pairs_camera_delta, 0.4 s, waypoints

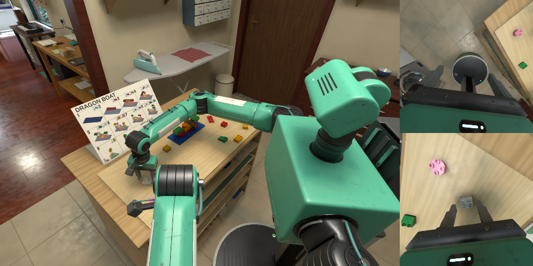R -233 193 907, -2 76 65, -100 -6 4, 49. L -49 254 532, -2 76 65, 0 -65 76, 110. Base. Camera 792, 3 -76 -65

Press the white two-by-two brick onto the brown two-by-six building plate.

R: position x=+0 y=+10 z=+9 rotation rx=+0.0 ry=+0.1 rz=+0.1 | L: position x=+0 y=+0 z=+0
